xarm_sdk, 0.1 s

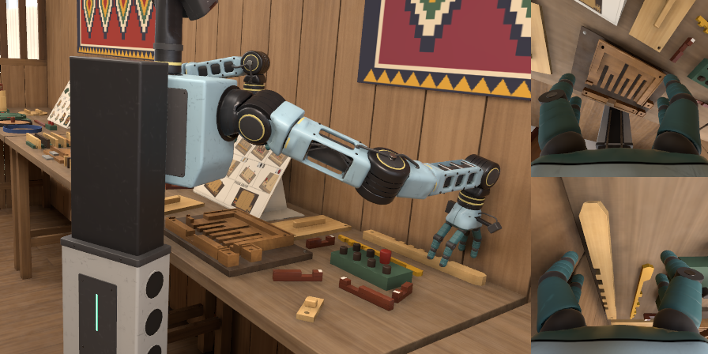R 418 -613 863, 8 16 -98, -90 44 0, 108, tips 19 -62 131, 19 62 131, -19 63 131, -19 -63 131. L 410 -28 1070, 0 0 -100, 0 -100 0, 112, tips 19 66 131, 19 -66 131, -19 -66 131, -19 66 131. Base. Camera -945 -774 1313, 87 44 -22, 47 -88 6
right.set_servo_cartesian([418.3, -612.9, 863.0, -179.7, 10.2, -116.0])
right.set_gripper_position(823)
right.move_thumb(18.6, -62.3, 131.0)
right.move_index(18.6, 62.0, 131.0)
right.move_middle(-18.6, 62.8, 131.1)
right.move_ring(-18.6, -62.8, 131.1)
left.set_servo_cartesian([410.2, -27.5, 1069.7, -179.9, 0.1, 0.0])
left.set_gripper_position(850)
left.move_thumb(18.6, 66.1, 131.0)
left.move_index(18.6, -66.1, 131.0)
left.move_middle(-18.6, -66.1, 131.0)
left.move_ring(-18.6, 66.2, 131.0)
base.move(0.0, 0.0, 0.0)

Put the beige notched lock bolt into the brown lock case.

right.set_servo_cartesian([417.8, -613.1, 854.8, -179.7, 10.1, -116.0])
right.set_gripper_position(826)
right.move_thumb(18.6, -62.5, 130.8)
right.move_index(18.6, 62.3, 130.9)
right.move_middle(-18.6, 62.3, 131.0)
right.move_ring(-18.6, -62.3, 131.0)
left.set_servo_cartesian([410.4, -27.5, 1069.6, -180.0, 0.0, 0.0])
base.move(-0.1, 0.1, 0.0)
